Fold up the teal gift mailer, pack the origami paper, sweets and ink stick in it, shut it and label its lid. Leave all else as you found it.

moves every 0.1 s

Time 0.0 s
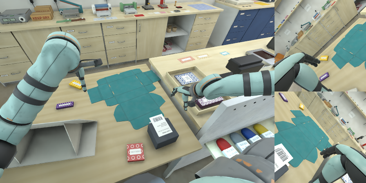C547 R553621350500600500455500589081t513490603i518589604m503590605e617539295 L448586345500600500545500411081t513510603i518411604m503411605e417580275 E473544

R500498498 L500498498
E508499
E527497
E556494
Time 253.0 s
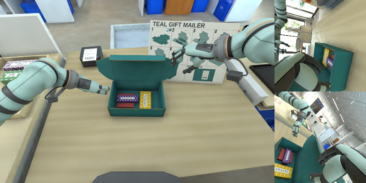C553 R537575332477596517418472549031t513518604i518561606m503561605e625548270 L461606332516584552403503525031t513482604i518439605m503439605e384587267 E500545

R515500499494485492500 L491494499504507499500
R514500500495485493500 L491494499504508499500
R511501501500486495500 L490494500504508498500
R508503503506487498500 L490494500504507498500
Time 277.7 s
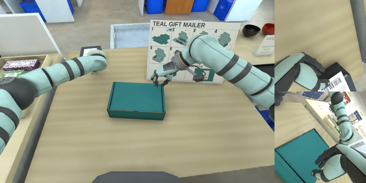C553 R525604338499600508400499503013t513527605i518552605m503552606e602575289 L435620390452516586498401517019t513477605i518445605m504444605e417571300 E500545

hold
hold
hold
R500498499
hold
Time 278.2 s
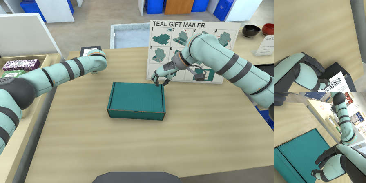C553 R525604338500600508400500502013t513527605i518552605m503552606e601575289 L435620390452516586498401517019t513477605i518445605m504444605e417571300 E500545

L500498503
L499497508
L496497510500501500500
L494498511
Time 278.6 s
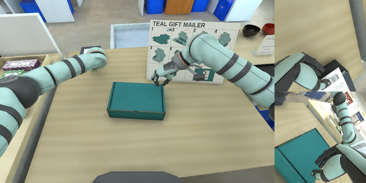C553 R525604338500600508400500502013t513527605i518552605m503552606e601575289 L433620394453516587498402517019t513477605i518445605m504444605e419571301 E500545

L494498509
L495498506
L498498503
hold
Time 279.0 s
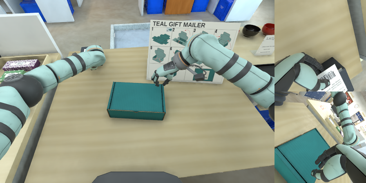C553 R525604338500600508400500502013t513527605i518552605m503552606e601575289 L432620397453516587498402517019t513477605i518445605m504444605e422571302 E500545

hold
Lt500497500i500503500m500503500
Lt500495500i500505500m500505500
Lt500495500i500505500m500505500
Lt500495500i500506500m500506500
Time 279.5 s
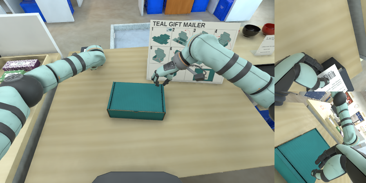C553 R525604338500600508400500502013t513527605i518552605m503552606e601575289 L432620397453516587498402517011t513472605i518449606m504449605e422571302 E500545

Lt500495500i500506500m500506500
Lt500495500i500506500m500506500
Lt500495500i500506500m500506500
Lt500495500i500505500m500505500
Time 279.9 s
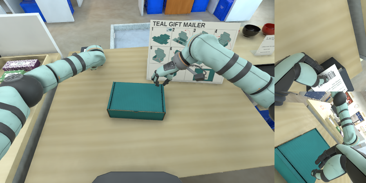C553 R525604338500600508400500502013t513527605i518552605m503552606e601575289 L432620397453516587498402517000t513468605i518455606m504456606e422571302 E500545

Lt500497499i500502499m500501499
Lt500494497i499504497m500501498
Lt500492496i499505497
hold
Lt501492498m500502500
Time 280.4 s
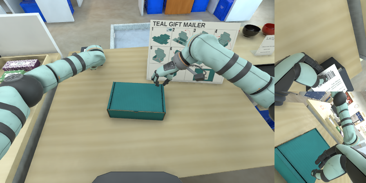C553 R525604338500600508400500502013t513527605i518552605m503552606e601575289 L432620397453516587498402517000t513467604i518457605m504457604e422571302 E500545

L500497497499500500500t501492498
L500491498497500499500
L500484498494500499500m500502499
L500480498493500499500
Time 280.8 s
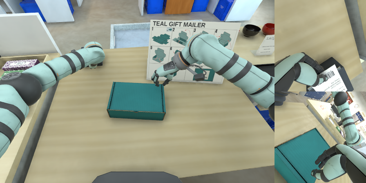C554 R525604338500600508400500502013t513527605i518552605m503552606e601575289 L432618396453521586497403523000t513465604i518457605m503451608e422569302 E500545

L500477499493500499500t501495498i500505499m501509495
L500476499493500499500t501494498m501513495
L501475496494499499500
L502475487495499499500t501493497i499506497m500505498e497486502
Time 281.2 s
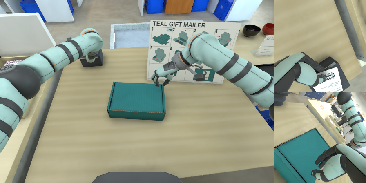C554 R525604338500600508400500502013t513527605i518552605m503552606e601575289 L432609396454532583495406533000t513465604i518457606m503455606e423563304 E500545

L503473480495500500500i499507497m500499500
L507472474495500500500
L513473470495501499500
L523482468
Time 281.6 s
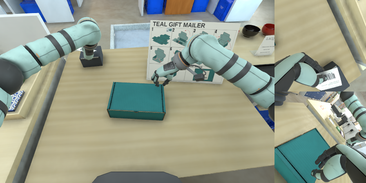C553 R525604338500600508400500502013t513527605i518552605m503552606e601575289 L436598386455538581495408540000t512465604i518457605m503453607e415557302 E500545

L533492468498502500500
L537496468498503500500
L537498468498502500500
L537499469499502500500
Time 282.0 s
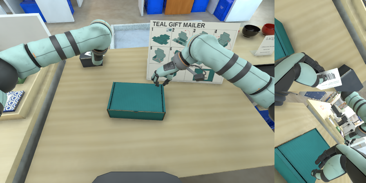C553 R525604338500600508400500502013t513527605i518552605m503552606e601575289 L451596372458539582497409542000t512465604i518457605m503453607e415556303 E500545

L537498469499503500500
L537498468498503500500
L537498467498502499500
L537498467498502499500
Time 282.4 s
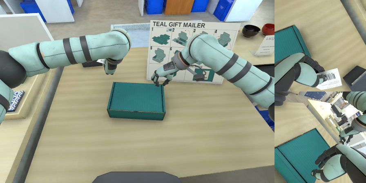C553 R525604338500600508400500502013t513527605i518552605m503552606e601575289 L468595359462541583499410544000t512465604i518457605m503452607e421553305 E500545

L537498468498503500500
L537499468499503500500
L537499468499502500500
L536498468498502500500
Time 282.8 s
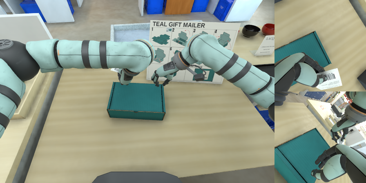C553 R525604338500600508400500502013t513527605i518552605m503552606e601575289 L485595345465542584501411545000t512465604i518457605m503452607e432549307 E500545

L536497469498503499500
L536497469499503499500t502492497i499507497m500502499
L533500471499503500500
L523507479
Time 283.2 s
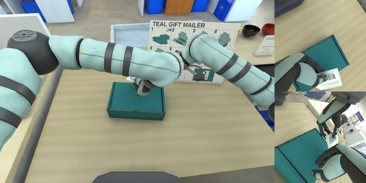C553 R525604338500600508400500502013t513527605i518552605m503552606e601575290 L501595332469543585503411546000t512465604i518457605m503453607e447544308 E500545

L512512487499501499500
L504508494
L500502498
hold
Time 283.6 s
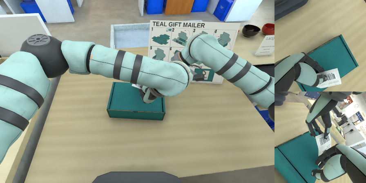C553 R525604338500600508400500502013t513527605i518552605m503552606e601575289 L504599328470544585503412547000t512465604i518457605m503453607e450546307 E500545

hold
hold
hold
hold
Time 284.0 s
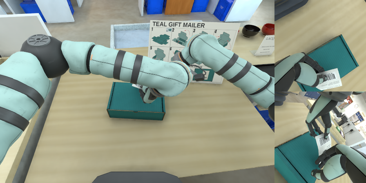C553 R525604338500600508400500502013t513527605i518552605m503552606e601575290 L504599329470544585503412547000t512465604i518457605m503453607e450547308 E500545

L498499499
hold
hold
hold
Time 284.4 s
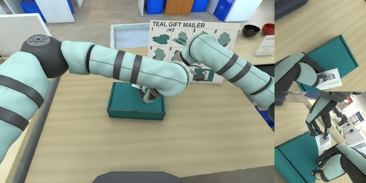C553 R525604338500600508400500502013t513527605i518552605m503552606e601575290 L504599329470544585503412547000t512465604i518457605m503453607e450547308 E500545

L499500499500496496500
L499502500499492491500
L499503500499491489500
L499504500499491490500
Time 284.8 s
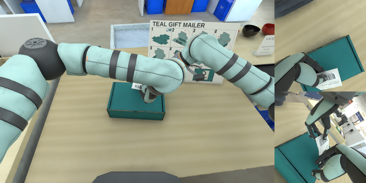C553 R525604338500600508400500502013t513527605i518552605m503552606e601575289 L504601329467549580486413548000t512465604i518457605m503453607e447549308 E500545

L499504500499491490500
L498504499499492490500
L498507495499495494500
R497499499 L499510491
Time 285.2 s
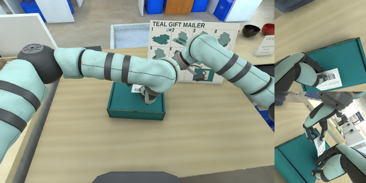C553 R525604338500600508400500502013t513527605i518552605m503552606e601575289 L504604328464554576472416547000t512465604i518457605m503453607e444552308 E500545

R490501502499501500500 L499513489e499515499
R482502505498501500500 L499516489e499517499
R474503507497501500500 L498517492
R470505508496502500500 L498516494
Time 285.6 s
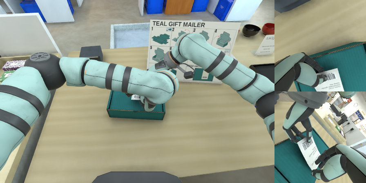C553 R516606341500600504400500504013t513527605i518552605m503552606e594576293 L504612324464554576472416547000t512465604i518457605m503453607e444558307 E500545

R472509507496502500500 L499509495
R477512505497501500500 L499502497
R486514502
R495516500 L500498499
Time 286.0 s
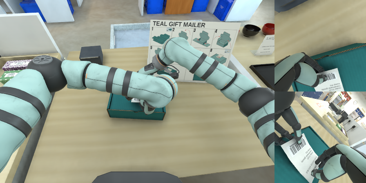C553 R508612343500600500400500505013t513527605i518552605m503552606e585578297 L504614323465554576472416547000t512465604i518457605m503453607e444560307 E500545

R500515499
R500512498
R500506499
R500503499
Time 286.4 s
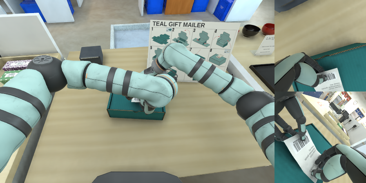C553 R508616343500600500400500505013t513527605i518552605m503552605e585581296 L504614323465554576472416547000t512465604i518457605m503453607e444560307 E500545

hold
hold
L499496499t501496499i500504499m500501500
R500503499 L499494499t499500500i500500501m500501500
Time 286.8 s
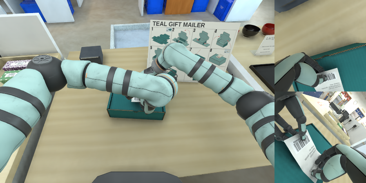C553 R508616343500600500400500505013t513526605i518552605m503552605e584581296 L504613323465554576472416547000t512465604i518457605m503452607e444559307 E500545

L499495499t500501500i500499500m500499500
Lt500502500i500498500m500498500
Lt501502499i500497499m500497499
Lt501503500m500497500
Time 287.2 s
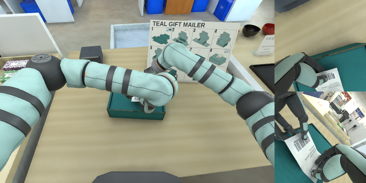C553 R508616343500600500400500505013t513526605i518552605m503552605e585581296 L504612323465554576472416547002t512467603i518454605m503450607e444559307 E500545

Lt500508500i500490499m500494499
Lt500507501i500490499m500496499
Rt499500500 Lt500506501i500490500m501497499
Lm501500499
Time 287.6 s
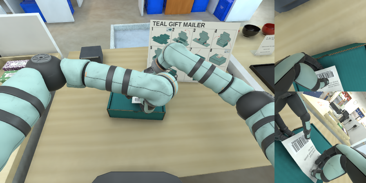C553 R508616343500600500400500505013t513526605i518552605m503552605e585581296 L503612323464554576472416547017t512474604i518444605m503445606e444559308 E500545

Li500500501
L500498497i500503500
Rm500501501 L499499490m500501499
L499499481i500502500
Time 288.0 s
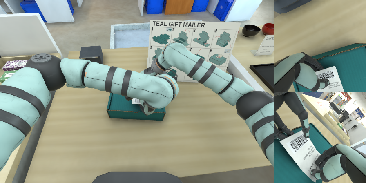C553 R508616343500600500400500505012t515527604i518552605m504551605e585581296 L503612321464554576472416546017t512475605i518446605m503444606e444558307 E500545

Rm500502501 L498498473m500503498
L498498470
Rt496498500 L499498481m500501499
Rt496498500 Lm500499500
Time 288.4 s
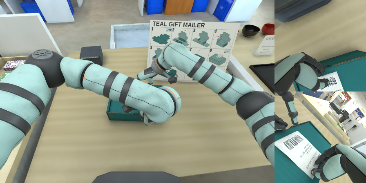C553 R508616344500600500400500505012t514528604i518552605m503552605e585581297 L503612312465554576472416547016t512475605i518446605m503447604e446556308 E500545

Rt496497500 Lm500499501
Rt496497501
Rt496497501i499500501
Rt496497501
Rm500502501
Rt496496501 L500499500
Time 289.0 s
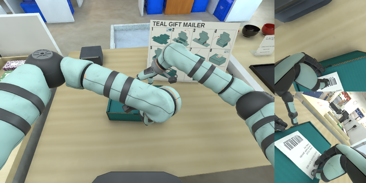C553 R508616344500600500400500505012t513527604i517551606m503552605e585581297 L503612312465554576472416547016t512475605i518446605m503446605e446556308 E500545

hold
L500499500
Rm500502500
Ri500502500
R501503498 L491497501499502500500t500503500i500498500m500498500
R501504495t497495500 L475493503497505500500e470502500
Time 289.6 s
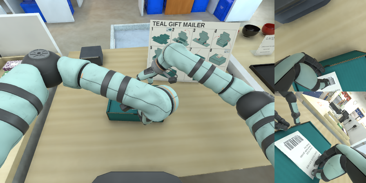C553 R508616343500600500400500505013t512528604i517552605m503554605e584581296 L500611313467555576473417549018t512476605i518445605m503445605e444556308 E500545

R500504491500500500500i501501500 L462491505495508501500t501505500i500495500m500495500e455502498
R499504485m500499500e504509493 L456490506495509502500e449500494
R499504481t499495501 L455490510495509502500t500504500i500496500m500496500
R499504478t502501500i500499500 L456493516496507501500t500502500i500498500
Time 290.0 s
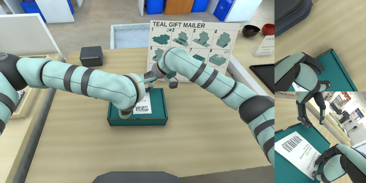C553 R508616337500600501400500506014t509526604i518552605m503553605e587583294 L482608317476561576481421558027t513480605i518441605m503441605e422556305 E500545

R499504476t503508498i499495499m501498499 L457495521496506501500t500502500i500498500m500498500
R499505473t505514496i499492497m501496498 L458496523496506502500
R499505472 L459496522497505502500t500502500i500498500m500498500
R500504474t502508498 L458495521497505501500t500502500e466504479
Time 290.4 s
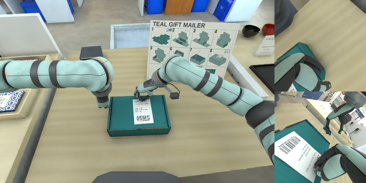C553 R507617326500600501400500506000t513536601i517545602m503549603e592585291 L463607327482565574488424564031t513482605i518439605m503439606e403556297 E500545

R497502481t501502500i500499501 L460495521497506501500t500502500i500498500m500498500
R491499490t501500501i500500501m500501501 L462496520498506502500t500502500
R487500496t500499501i500502501 L467497517498504501500
R486503499t500498501i500503501 L474497513498503501500
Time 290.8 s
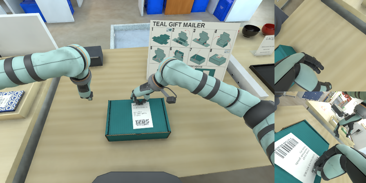C553 R503617323500600500400500505000t513535602i517545603m503550604e591585291 L447606335487569572494427568034t512484605i518437605m503437606e391557289 E500545

R490504505t500496501i500504501m500501501 L484497508499502501500
R495504514t500496501i500504501 L493498504
R500504522t498497501m500501501
R502503527t497497501i500504501
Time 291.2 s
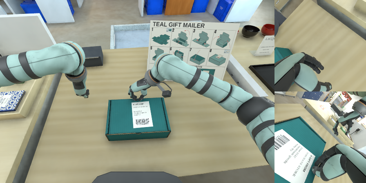C553 R501617330500600500400500505004t516533603i517548604m503550604e586584295 L444606338488569571495428569034t512484605i518437605m503437606e389556288 E500545

R503503528t497495501i500504501m500502501
R503503526
R503502523
R503499521t499497501i500502501m500501500 L501498498
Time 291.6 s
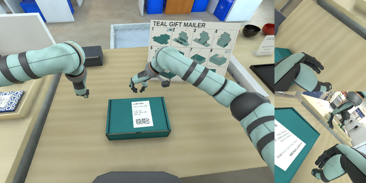C554 R502618341500600499400500505011t513528604i517551605m503552605e582582296 L444606337487569571495428569034t512484605i518437605m503437606e389556286 E500545

R502497515
R501497506
R500498501
hold
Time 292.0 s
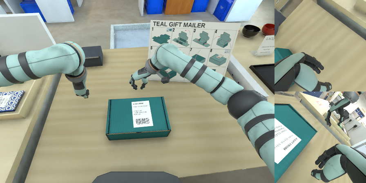C553 R502617344500600500400500505013t513526604i517552605m503552605e579582298 L444606337487569571495428569034t512484605i518437605m503437606e389556287 E500545

hold
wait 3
L502498498
hold
hold
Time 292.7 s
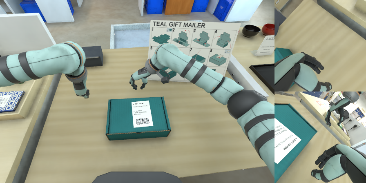C553 R502617344500600500400500505013t513526604i517552605m503552605e579582298 L445606337487569571495428569034t512484605i518437605m503437606e389556287 E500545

hold
R501485499
R504473498t500498500i500502500m500502500
R517472493503500500500
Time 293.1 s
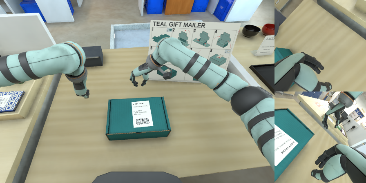C553 R504610344500600501400500505015t513526604i517553605m503553605e581578299 L445606337488569571495428569034t512484605i518437605m503437606e390556287 E500545

R531476487505500500500t500497500i500503500m500503500
R542482483506500500500t500496500i500503500m500503500
R548486482507500499500t500497500e543500476
R549489482508500499500t500495500i500504500m500504500e542499472
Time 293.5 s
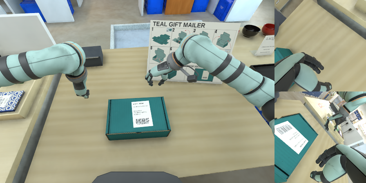C553 R522603337500599513400500506022t513522604i517556605m503556605e598576291 L445606337488569571495428569034t512484605i518437605m503437606e389556287 E500545

R548490482507500499500t500498500i500503500m500502500e541496470 L500499499
R547490482507499499500t500495500i500505500m500505500
R544491483507499499500t500498500i500502500m500502500
R536492486505500499500t500496500i500504500m500505500
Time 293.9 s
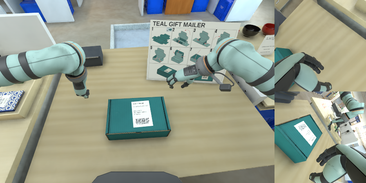C553 R542599331501597524400500505030t512518604i517560605m503560605e616573276 L445605337488569571495428569034t512484605i518437605m503437606e389556287 E500545

R526494490503500500500t500497500
R513497494
R503499498500500499500m500501500
hold
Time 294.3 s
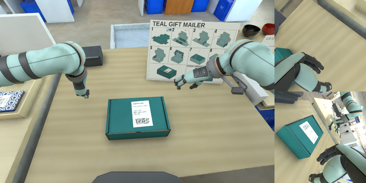C553 R547598329501597526400500505035t512516604i517563605m503563605e621572270 L445606337487569571495428569034t512484605i518437605m503437606e389556287 E500545

R500498499
R499498498t500503500i500497500m500497500 L501498498500499499500t500497500i500503500m500503500
R495500498t500509500i500492500m500492500 L506498494498494496500t500494500i500509500m500509500
R491501498499499500500t500504500i500496500m500496500 L511499491497488493500i500510500m500506500
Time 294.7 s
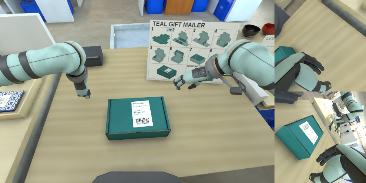C553 R545598329502597526400500505026t512520605i517559605m503559605e620572271 L446606335486571569488429570026t513481605i518442606m503442606e389556287 E500545

R490501497498499500500t501509498i500495499m500498499 L512499491496486491500t500495500i500505500m500506500
R489501497497499500500t500501500i500498500m500498500 L512499490496486491500t500496500i500504500m500505500
R486502497497498500500t500503500i500496500m500496500 L513499490496485491500t500496500
R484502497497498500500 L513499490496485491500t500500499i500501500m500501500
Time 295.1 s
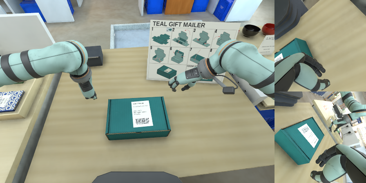C553 R540600328501598521400501503019t513524604i517555605m503556605e618572275 L452606331481577561462437568016t513476605i518447606m503447606e391556288 E500545

R482502496497499500500t500503500i500497500m500496500 L512499490496485491500t500495499i500504499m500502499
R482503496497499500500t501509497i500493498m500497499 L512499490496485491500t500498500i500501500m500500499
R481503496497498501500t500501500i500499500m500499500 L512499490496486491500t500498500i500502499m500502499
R480503496496498501500t500506499i500496499m500498500 L512500490496486490500t500495499i500503499m500502499
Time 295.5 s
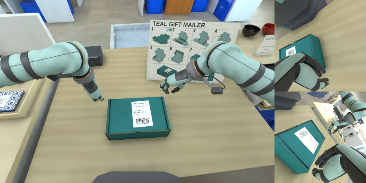C553 R531602326500599516400500500010t513529603i517550604m503553605e613574280 L458606327479583551440448560012t513474604i518449605m503448605e391557288 E500545

R480503496496498500500t501513495i500491497m500495498 L513500489496485490500t500500501i500499500m500500501
R481504496497498500500t500499500i501500500m501500500 L512499490496485491500t500500501m500499501
R481503497497499500500t500495502i500504502m500501501 L512499490496486491500t500502501
R480503496496499500500i500507502 L512499490495486491500
